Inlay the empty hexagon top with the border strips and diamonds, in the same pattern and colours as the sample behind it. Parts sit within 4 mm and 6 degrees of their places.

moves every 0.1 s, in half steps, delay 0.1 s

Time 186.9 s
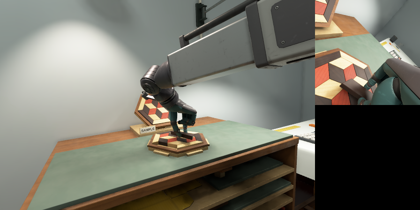C508 R518547392505600503578494562001t515532622i516564622m507531573r492529566l484530557e513494354

R432502471499468502500
R449504477499474502500
R469504486499482502500
R483504493499490502500
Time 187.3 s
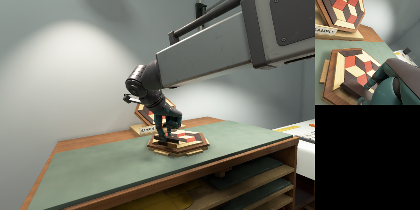C508 R505548386504600504563494577001t515532622i516564622m507532571r492528565l484530556e506494344

hold
hold
R501500503500500500500
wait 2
R499504497500502500500
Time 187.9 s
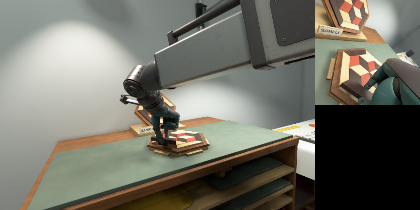C508 R503548385504600504561495579001t515532622i516564622m507532571r492528565l484530556e505494342

R496508494500504500500
R495512496
R498512499
R503508503
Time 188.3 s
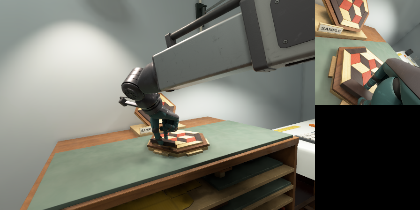C508 R502550384504600504562494578001t515532622i516564622m507532571r492528565l484530556e504496342

R505504509
R506502511
R507500509
R506500507
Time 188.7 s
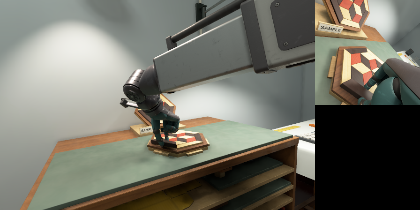C508 R503551385504600504562495578001t515532622i516563622m507532571r492528565l484530556e505497343

hold
hold
hold
R499500502t502509497i500493498m500501499
Rt501503499i500498499m500500499r500500499
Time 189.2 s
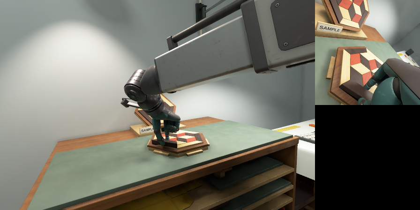C508 R504551385504600504562495578001t515532622i516563622m507532571r492528565l484530556e505497343

R500500500t500499500i500501500m500500501r500500499
R500500500m500500501r499500500
Ri500501500r499500500
R501498503t500499500i500501500r500500499
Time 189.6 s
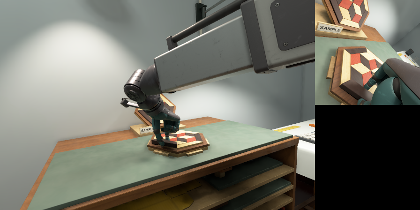C508 R503551385504600504562495578003t514530622i516565623m507532571r492528565l484530556e505497343

R501488503t500497500i500503501r500500499
R501476503t501493499i500507500m500501503r500500503l500500502
R500460500500498500500t501491499i500509500m500502506r500501506l499500508
R497446497500492500500t500491500i499509500m500502507r500501506l499500507
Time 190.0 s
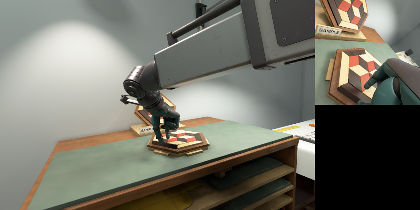C508 R503547385504600504562495578010t515526622i516569623m507533573r492528567l483530557e505495343

R484432481500480500500m500500508r500500505l499502511
R472426463500466500500t500497501m499500507r499502505
R461434448500452500500i500501500m499502507r499502505
R455448441500444500500r499502504
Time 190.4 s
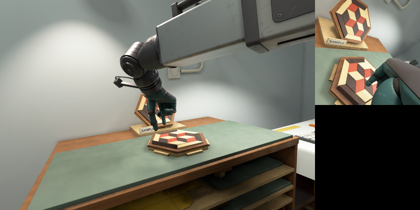C508 R499533380503600505546494588021t515518622i515576623m507534582r492530575l482532568e506483337

R455458441499448502500m500501503r500501502l500501502
R459466447499456502500m500501502
R469476460499470502500
R478484474499482502500
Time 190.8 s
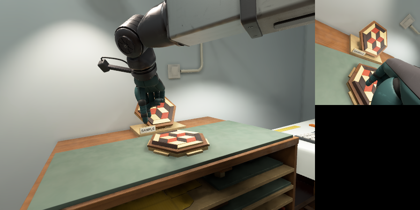C508 R490524368501600505513494599023t515518622i515577623m506536586r491531578l482533570e509475324

R490492487
R497498497498496499500
hold
R501500503500500500500
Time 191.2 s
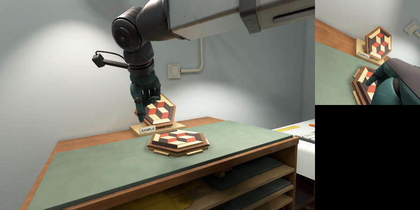C508 R487523365501600505507495600023t515518622i515577623m506536587r491531578l482533570e509473320

hold
R501500503
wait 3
R503500503
hold
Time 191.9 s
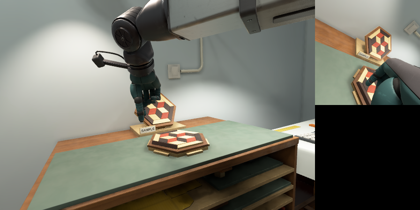C508 R488523365501600505507495600023t515518622i515577623m506536587r491531578l482533570e509473320

hold
hold
R501512507499504502500
R504528512497508501500
R506546517496520500500
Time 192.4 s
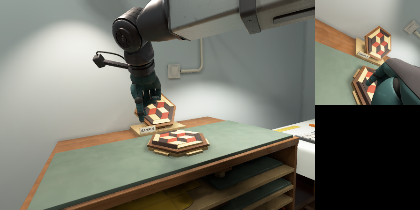C508 R488523365501600505508495600023t515518622i515577623m506536587r491531578l482533570e509474321

R511562522491532501500
R512574529488546504500
R513578531488554504500
R514566534488550504500
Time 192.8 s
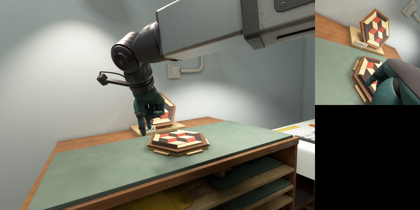C508 R490536369500600499530501595023t515518622i515577623m506536587r491531578l482533570e505483327

R515546532490542504500
R512524524494530504500
R509508516497516501500
R505502509498506499500
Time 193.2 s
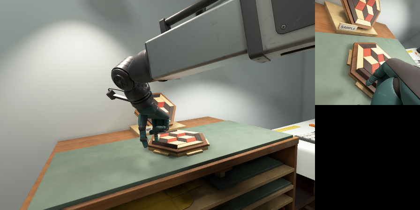C508 R492546375496600493557508582023t515518622i515577623m506536587r491531578l482533570e500490338

R503500503
hold
hold
R499514502
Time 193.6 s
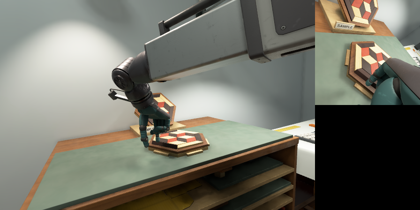C508 R493547376495600493560509579023t515518622i515577623m506536587r491531578l482533570e500490339

R501526503
R504524506
R507516509
R508508512
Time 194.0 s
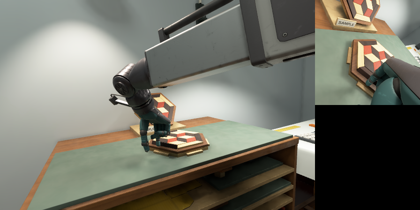C508 R493551376495600493560509579023t515518622i515577623m506536587r491531578l482533570e500493340

R508502512
R508500512
R508500512
R507500509
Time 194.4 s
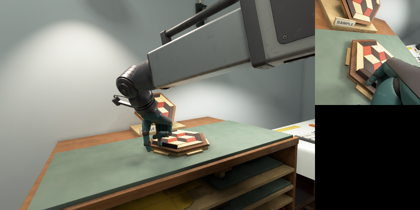C508 R495552378495600493560509579022t515518622i515576623m506536587r491531578l482533570e501494342

R506500507
R504500506
Ri499505500
R498500499
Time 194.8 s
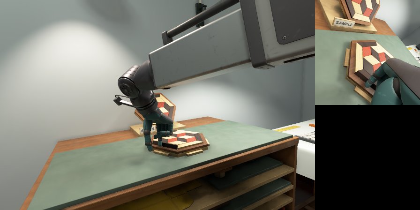C508 R495552379495600493560509579020t515518622i516572623m506536587r491531578l482533570e502494342

R494500493i499507500
R492500488i499507500
R491500486i499504500
R489500485i500499500
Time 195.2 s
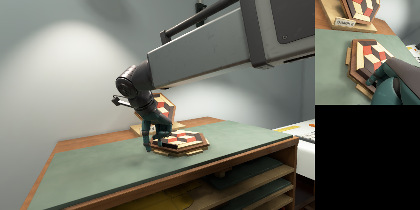C508 R494552377495600493560508579024t515519622i515579623m506536587r491531578l482533570e501494341

R490498487
R492486493i501497500
R495474496
R498480499i500499500
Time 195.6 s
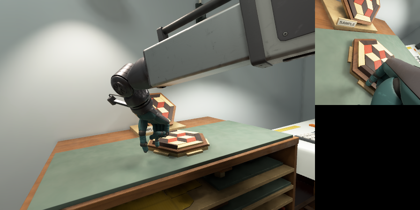C508 R492551375495600493560508579023t515518622i515577623m506536587r491531578l482533570e499493339

hold
hold
hold
R514496508
R527494517
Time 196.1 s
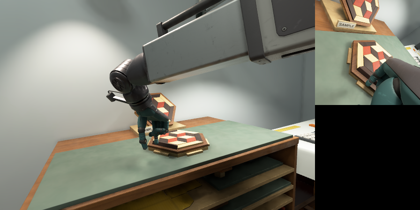C508 R492548375495600493560509579023t515518622i515576623m506536587r491531578l482533570e499491338

R535496520
R531502519499502502500
R520506514
R510510508500500500500
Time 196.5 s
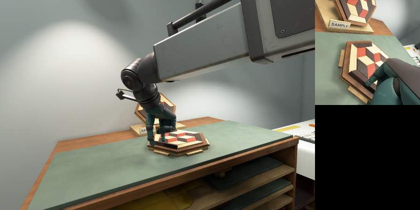C508 R498547378495600493560509579023t515518622i515576623m506536587r491531578l482533570e505491341

R504510506
R501510503
R501508503
R502508501
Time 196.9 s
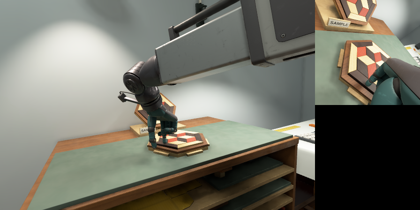C508 R499550379495600493560509579023t515518622i515576623m506536587r491531578l482533570e506492342

R501506503
R499506502
hold
R500504500
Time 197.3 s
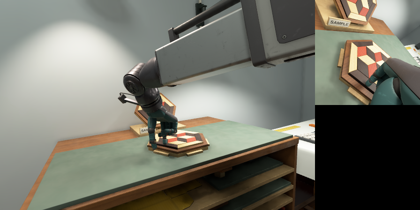C508 R499550379495600493560509579022t515518622i515576623m506536587r491531578l482533570e505493342

R500498500
R500490500
R494480493
R488476487
R483482478
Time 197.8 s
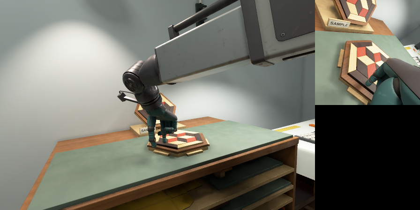C508 R498548378495600493561509579023t515518622i515576623m506536587r491531578l482533570e505491341

R482488475
R487492484
hold
hold
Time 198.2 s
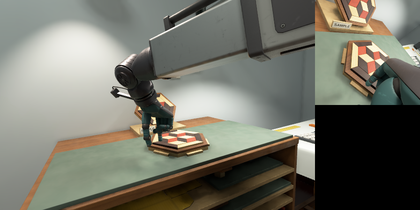C508 R495545374495600493561509579023t515518622i515576623m506536587r491531578l482533570e502489337

hold
R501490503
R502476501
R500458500500498500500
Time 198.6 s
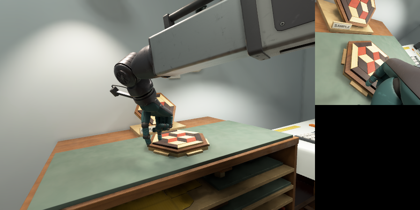C508 R495544374495600493560509579023t515518622i515576623m506536587r491531578l482533570e502488337

R497448497501492498500
R492448493503480497500
R488454487508466497500
R483460483510454496500
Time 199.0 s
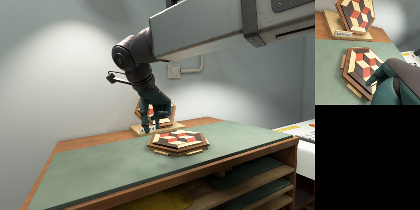C508 R494535373496600493555508583023t515518622i515576623m506536587r491531578l482533570e503480335

R483464478513446494500
R481466477512448496500
R481470477512456498500
R486478481506470500500
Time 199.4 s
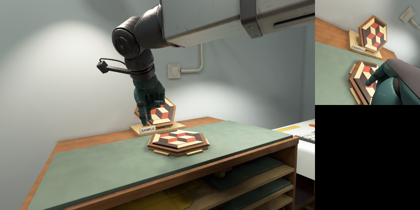C508 R490525368501600502518497598023t515518622i515576623m506536587r491531578l482533570e507475325

R490486487504482501500
R495492496
hold
hold
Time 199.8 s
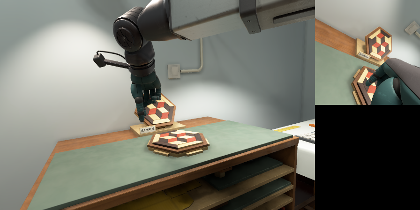C508 R488523365501600505506495600023t515518622i515576623m506536587r491531578l482533570e509473320

hold
hold
hold
hold
